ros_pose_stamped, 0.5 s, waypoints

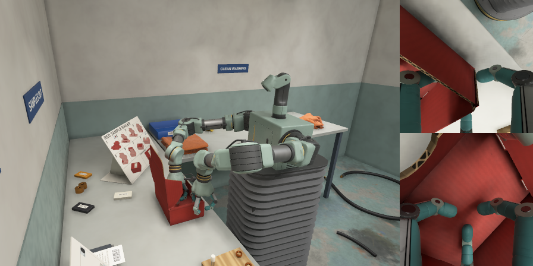R 518 -19 4, 4 33 -94, 91 38 17, 34, tips 0 -24 129, 23 13 132, -20 14 130. L 437 98 32, 7 1 -100, -98 17 -6, 34, tips 0 25 132, 21 -13 133, -22 -13 133. Base. Camera 719 945 701, -29 -90 -33, -95 30 2
right_pose: {position: {x: 0.5183, y: -0.0192, z: 0.0044}, orientation: {x: -0.537, y: -0.826, z: -0.153, w: 0.076}}
right_gripper: {position: 0.0344}
right_thumb: {thumb_x: 0.0000, thumb_y: -0.0243, thumb_z: 0.1290}
right_index: {index_x: 0.0232, index_y: 0.0133, index_z: 0.1322}
right_middle: {middle_x: -0.0204, middle_y: 0.0136, middle_z: 0.1296}
left_pose: {position: {x: 0.4374, y: 0.0985, z: 0.0319}, orientation: {x: -0.643, y: 0.765, z: -0.019, w: 0.028}}
left_gripper: {position: 0.0345}
left_thumb: {thumb_x: 0.0000, thumb_y: 0.0249, thumb_z: 0.1324}
left_index: {index_x: 0.0214, index_y: -0.0132, index_z: 0.1333}
left_middle: {middle_x: -0.0220, middle_y: -0.0131, middle_z: 0.1326}
base: {forward: 0.0000, left: 0.0000, turn_left: 0.000}

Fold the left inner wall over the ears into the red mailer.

right_pose: {position: {x: 0.5166, y: -0.0197, z: -0.0113}, orientation: {x: -0.537, y: -0.826, z: -0.154, w: 0.079}}
right_gripper: {position: 0.0383}
right_thumb: {thumb_x: 0.0000, thumb_y: -0.0265, thumb_z: 0.1324}
right_index: {index_x: 0.0227, index_y: 0.0137, index_z: 0.1326}
right_middle: {middle_x: -0.0236, middle_y: 0.0139, middle_z: 0.1327}
left_pose: {position: {x: 0.4587, y: 0.1083, z: 0.0225}, orientation: {x: -0.545, y: 0.822, z: -0.074, w: 0.146}}
left_gripper: {position: 0.0175}
left_thumb: {thumb_x: 0.0000, thumb_y: 0.0165, thumb_z: 0.1287}
left_index: {index_x: 0.0099, index_y: -0.0062, index_z: 0.1262}
left_middle: {middle_x: -0.0111, middle_y: -0.0063, middle_z: 0.1266}
base: {forward: 0.0001, left: 0.0000, turn_left: 0.000}
